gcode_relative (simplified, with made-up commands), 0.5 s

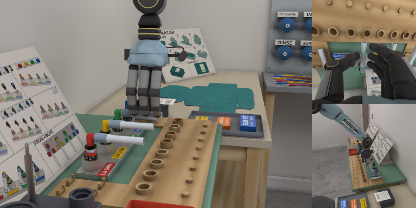R 728 -229 101, 4 13 -99, 35 93 13, 21, tips 0 -24 175, 30 22 178, 0 21 178, -30 21 178. Camera 844 692 375, -14 -95 -28, -99 15 0

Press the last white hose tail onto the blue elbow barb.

G91 G1 X-5.3 Y-90.2 Z15.2 A0.8 B-0.7 C-0.5 S21.3
M100 (thumb) 0.0 0.5 1.1
M100 (middle) 0.0 1.2 -0.3
